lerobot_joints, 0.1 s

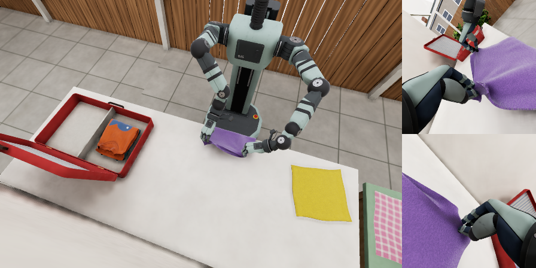R joints 114 2 43 91 51 33 9, 623 -73 91, 34 -4 -94, 93 -16 34, 2, tips 12 24 104, 18 39 104, 3 38 106, -11 39 102. L joints 99 34 55 65 5 -42 -96, 622 131 93, 10 -30 -95, -30 90 -31, 0, tips 12 -29 105, 18 -41 105, 3 -42 107, -10 -38 102. Torso joints 688. Base. Camera 1113 65 1082, -46 -16 -87, -33 95 0
{"right_j1.pos": 114.3, "right_j2.pos": 2.2, "right_j3.pos": 43.4, "right_j4.pos": 91.0, "right_j5.pos": 51.3, "right_j6.pos": 32.8, "right_j7.pos": 9.0, "right_grip.pos": 2, "right_thumb_x.pos": 12.4, "right_thumb_y.pos": 23.9, "right_thumb_z.pos": 104.1, "right_index_x.pos": 17.8, "right_index_y.pos": 38.6, "right_index_z.pos": 104.3, "right_middle_x.pos": 2.8, "right_middle_y.pos": 38.0, "right_middle_z.pos": 105.6, "right_ring_x.pos": -10.9, "right_ring_y.pos": 38.5, "right_ring_z.pos": 102.3, "left_j1.pos": 98.5, "left_j2.pos": 33.9, "left_j3.pos": 54.9, "left_j4.pos": 64.6, "left_j5.pos": 5.2, "left_j6.pos": -42.5, "left_j7.pos": -95.6, "left_grip.pos": 0, "left_thumb_x.pos": 11.7, "left_thumb_y.pos": -29.4, "left_thumb_z.pos": 104.6, "left_index_x.pos": 18.2, "left_index_y.pos": -41.0, "left_index_z.pos": 105.1, "left_middle_x.pos": 2.7, "left_middle_y.pos": -41.9, "left_middle_z.pos": 106.9, "left_ring_x.pos": -10.3, "left_ring_y.pos": -38.5, "left_ring_z.pos": 102.3, "t1.pos": 687.7, "forward.pos": 0.0, "left.pos": 0.0, "turn_left.pos": 0.0}

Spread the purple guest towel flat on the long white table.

{"right_j1.pos": 114.3, "right_j2.pos": 2.3, "right_j3.pos": 43.3, "right_j4.pos": 90.7, "right_j5.pos": 51.1, "right_j6.pos": 32.6, "right_j7.pos": 8.7, "right_grip.pos": 0, "right_thumb_x.pos": 15.9, "right_thumb_y.pos": 51.6, "right_thumb_z.pos": 93.1, "right_index_x.pos": 15.7, "right_index_y.pos": 23.2, "right_index_z.pos": 96.3, "right_middle_x.pos": 4.7, "right_middle_y.pos": 30.5, "right_middle_z.pos": 100.4, "right_ring_x.pos": -10.9, "right_ring_y.pos": 38.4, "right_ring_z.pos": 102.3, "left_j1.pos": 98.5, "left_j2.pos": 33.8, "left_j3.pos": 54.9, "left_j4.pos": 64.2, "left_j5.pos": 5.3, "left_j6.pos": -42.6, "left_j7.pos": -95.6, "left_grip.pos": 0, "left_thumb_x.pos": 16.0, "left_thumb_y.pos": -58.4, "left_thumb_z.pos": 90.2, "left_index_x.pos": 15.4, "left_index_y.pos": -24.5, "left_index_z.pos": 96.5, "left_middle_x.pos": 4.3, "left_middle_y.pos": -30.5, "left_middle_z.pos": 100.3, "left_ring_x.pos": -10.9, "left_ring_y.pos": -37.8, "left_ring_z.pos": 102.5, "t1.pos": 687.7, "forward.pos": 31.8, "left.pos": 0.8, "turn_left.pos": -0.1}
